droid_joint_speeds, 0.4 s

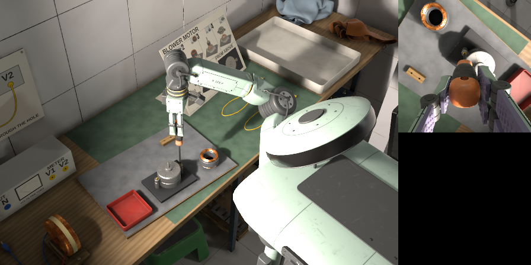R joints 54 110 -56 101 -61 116 -159, 631 11 1105, 1 1 -100, -63 77 0, 31. Torso joints 613. Base. Camera -247 676 2148, 54 -47 -70, -65 -76 0

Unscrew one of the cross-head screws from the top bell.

[0.19, 0.32, -0.21, 0.00, 0.20, -0.28, 1.40, 0.82, -0.001, 0.000, 0.000, 0.000]
